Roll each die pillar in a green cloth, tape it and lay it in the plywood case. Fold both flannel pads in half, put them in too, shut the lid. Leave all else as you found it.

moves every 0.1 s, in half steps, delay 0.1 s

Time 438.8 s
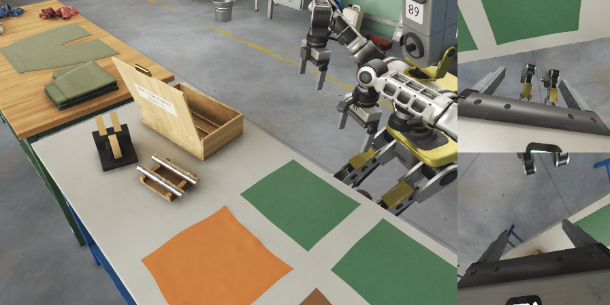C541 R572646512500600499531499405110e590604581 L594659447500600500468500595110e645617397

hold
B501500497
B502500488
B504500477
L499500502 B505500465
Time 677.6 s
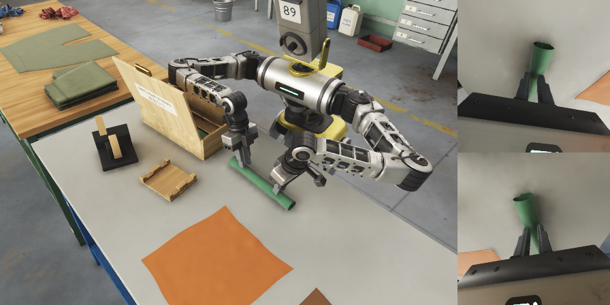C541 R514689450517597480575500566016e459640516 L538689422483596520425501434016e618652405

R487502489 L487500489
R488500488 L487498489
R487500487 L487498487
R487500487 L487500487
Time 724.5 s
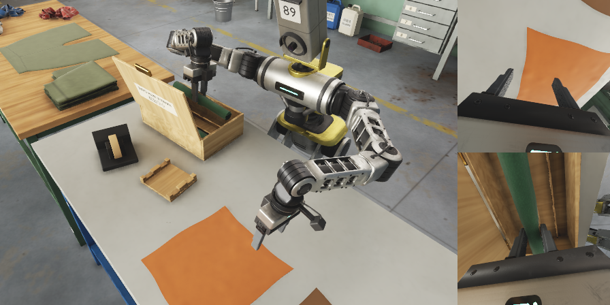C541 R473660506491599491567513573027e452635569 L525678371481598501425487435080e596643405

R472504542504498497500
R481508529504498497500
R489516517507500495500
R494524513509500491500
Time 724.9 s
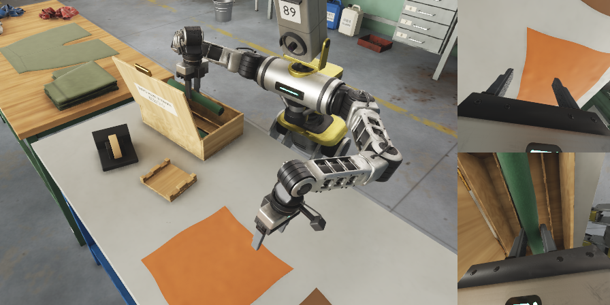C541 R467663514494600493567509574027e454640580 L525678371481598501425487435080e596643405

R496532509509500491500
R496542507509500491500
R497552505511500492500e501512507
R496554503511500492500e500510504
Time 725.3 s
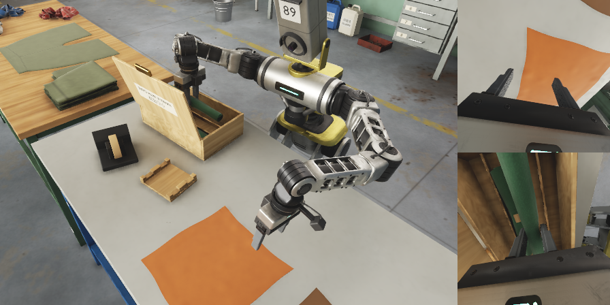C541 R466672516501600501567499574027e454643582 L525678371481598501425487435080e596643405

R497546501508500493500e499510502
R497532501505500494500e499510502
R500514500e500502500
hold
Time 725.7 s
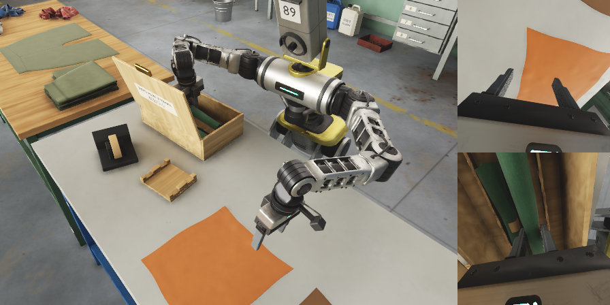C541 R466682517506600506567491574027e454645582 L525678371481598501425487435080e596643405

hold
R500494500
R500496500
R502502501
R502510501
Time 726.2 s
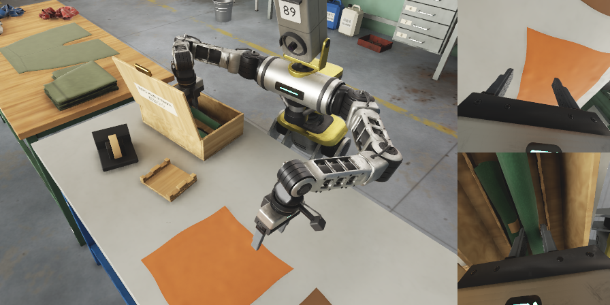C541 R466682517506600506567492574027e455645582 L525678371481598501425487435080e596643405

R503516504
R504518504
R504516504
R504512504
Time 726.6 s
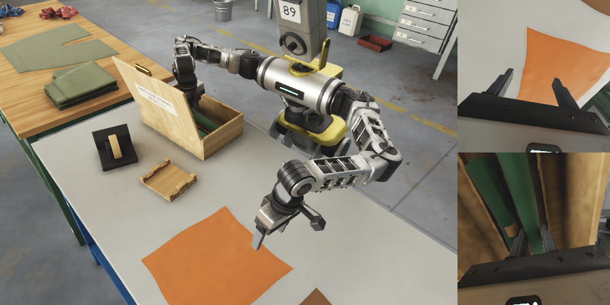C541 R467687517506600506567492574027e455646584 L525678371481598501425487435080e596643405

R504508504
R503502504
R502498501
hold
